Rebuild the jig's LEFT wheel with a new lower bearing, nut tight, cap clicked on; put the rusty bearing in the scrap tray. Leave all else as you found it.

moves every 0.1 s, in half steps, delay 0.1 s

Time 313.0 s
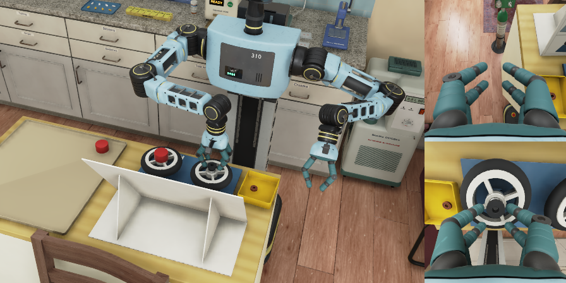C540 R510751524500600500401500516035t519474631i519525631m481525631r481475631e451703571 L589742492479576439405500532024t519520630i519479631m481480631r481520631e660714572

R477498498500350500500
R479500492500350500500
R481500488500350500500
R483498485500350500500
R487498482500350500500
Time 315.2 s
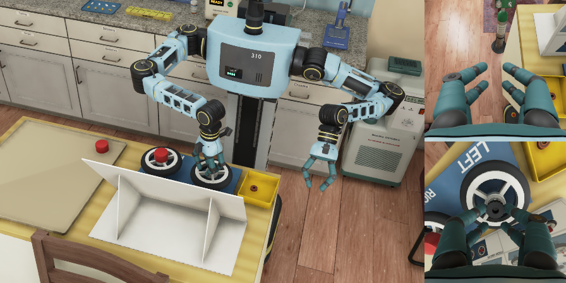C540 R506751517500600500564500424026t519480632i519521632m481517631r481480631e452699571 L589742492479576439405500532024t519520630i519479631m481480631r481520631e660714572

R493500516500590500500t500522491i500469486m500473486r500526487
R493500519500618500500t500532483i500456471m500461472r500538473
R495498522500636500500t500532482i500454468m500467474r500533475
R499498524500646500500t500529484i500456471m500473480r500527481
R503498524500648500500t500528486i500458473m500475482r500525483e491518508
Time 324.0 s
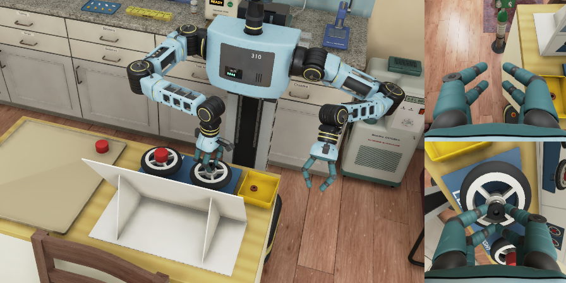C540 R506752523499600500435500424020t518484629i519519631m481505626r481495626e448701573 L589742492479576439405500532024t519520630i519479631m481480631r481520631e660714572

R521498511500650500500i500457472m500474482r500525482
R521500508500650500500t500526487i500458473
R523500502500650500500m500475482r500524483
R522500498500650500500
R519498493500650500500t500525488i500459474m500476483r500524484
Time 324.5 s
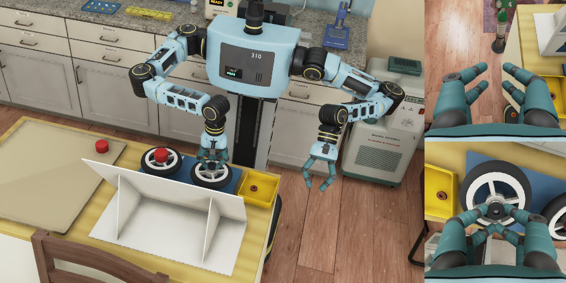C540 R510752524500600500401500516020t519483630i519519631m481505626r481495626e451704572 L589742492479576439405500532024t519520630i519479631m481480631r481520631e660714572

R517498489498650501500
R515498486498650501500i500459475m500476484r500523484
R511498484497650499500
R507498481497650499500i500460475m500477484
R502500480497650499500
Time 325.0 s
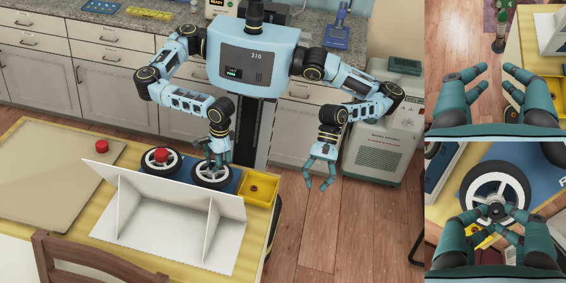C540 R514752522499600500462499593020t519483630i519519631m481505626r481495626e455705570 L589742492479576439405500532024t519520630i519479631m481480631r481520631e660714572

R496500479500650500500
R491500482500650500500t500524489i500460476m500477485r500522485
R487500482500650500500
R483500485498652501500
R481498488498650501500
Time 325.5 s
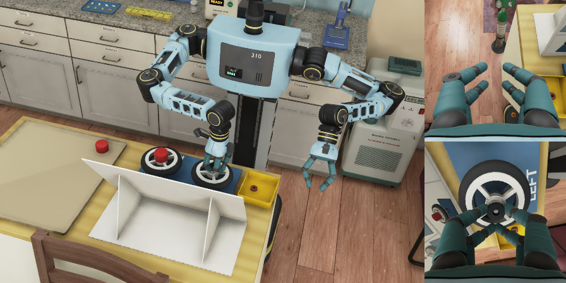C540 R513752518500600500560500580020t519483630i519519631m481505626r481495626e457707569 L589742492479576439405500532024t519520630i519479631m481480631r481520631e660713572

R480498494498650501500e499522506
R477498498499646498500e496520505
R479500501499630498500
R481500503500606500500
R489500505500570500500
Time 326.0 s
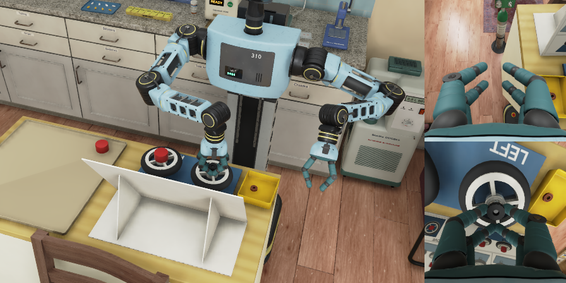C540 R510752516500600500600500493020t519483630i519519631m481505626r481495626e457710570 L589742492479576439405500532024t519520630i519479631m481480631r481520631e660714572

R493498504
hold
hold
hold
Rt500523489i499461476m500478485r500521486
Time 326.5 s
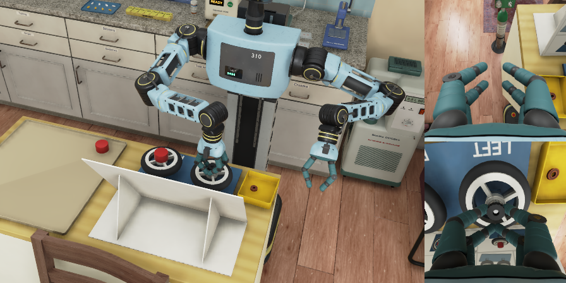C540 R508752516500600500593500463020t519483630i519519631m481505626r481495626e456711570 L589742492479576439405500532024t519520630i519479631m481480631r481520631e660714572

Rt500512496i499478491m500488494r500511494
Rt500501500i500500501m500500501r500501500
R501498502500486500500t500498500i500502500m500502500r500498500
R506500501500464500500t500496500i500504500m500504500r500496500
R510500501500430500500t500493500i500505499m500511501r500489501
R515500502500396500500t500492500i500505499m500514503r500487503
R519500504500370500500i500502499m500513503r500487503
R521498508500358500500t500500501m500509503r500490503
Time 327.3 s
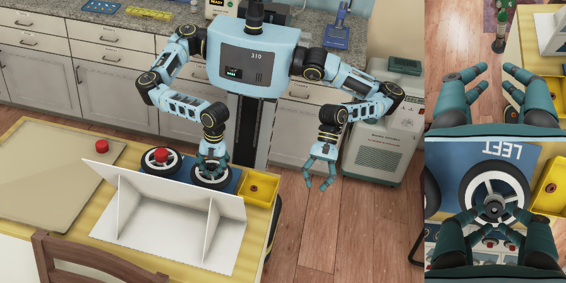C540 R510752516500600500600500493034t519475630i519525631m481515628r481486628e457710570 L589742492479576439405500532024t519520630i519479631m481480631r481520631e660714572

R519498512500352500500i500499500m500506502
R517498515500350500500m500504501
R513500520500350500500r500498501
R509498522500350500500
R506498525502350499500
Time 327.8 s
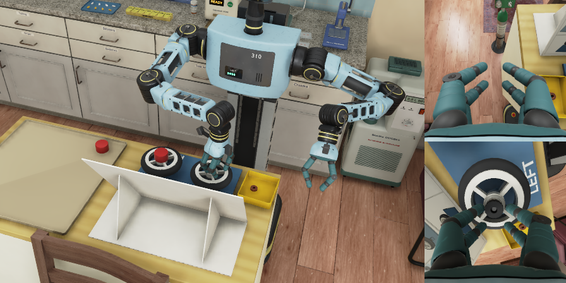C540 R513752517499600500560500580034t519475631i519525631m481524631r481476631e458707569 L589742492479576439405500532024t519520630i519479631m481480631r481520631e660714572

R502498525502350499500
R497500525502350499500
R492500524500350500500
R488500522500350500500
R484498520500350500500
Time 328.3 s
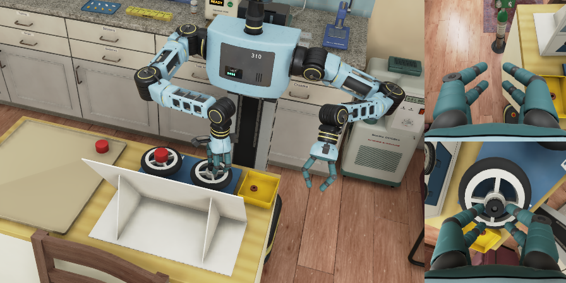C540 R514752522499600500463500593034t519475631i519525631m481525631r481475631e455705570 L589742492479576439405500532024t519520630i519479631m481480631r481520631e660714572

R482498516500350500500
R478498514500350500500
R476498508502350499500
R476498503502350499500
R477500498502352499500
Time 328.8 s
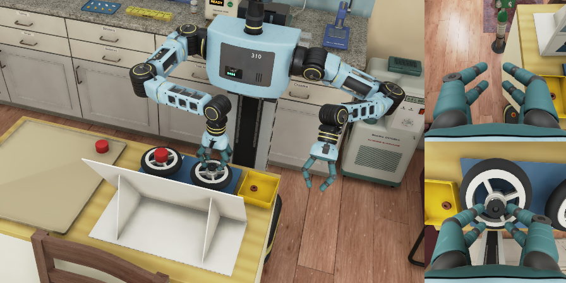C540 R511752525499600500401499516034t519475631i519525631m481525631r481475631e450703572 L589742492479576439405500532024t519520630i519479631m481480631r481520631e660714572

R478500495500352500500
R479500489500350500500
R483498487500350500500
R486498485500350500500
R491498482500350500500
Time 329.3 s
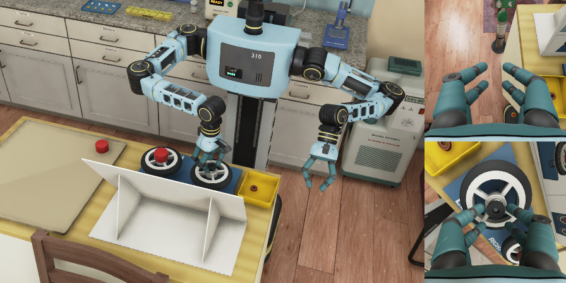C540 R506752523500600500435500424034t519475631i519525631m481525631r481475631e448702573 L589742492479576439405500532024t519520630i519479631m481480631r481520631e660714572

R494498480500350500500
R499500479500350500500
R503500482500360500500
R503500486500380500500
R504498491500412500500
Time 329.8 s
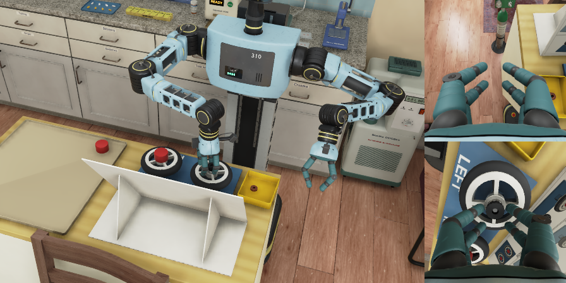C540 R506752519500600500530500405034t519475631i519525631m481525631r481475631e450700571 L589742492479576439405500532024t519520630i519479631m481480631r481520631e660714572

R502498496500448500500
hold
hold
hold
hold
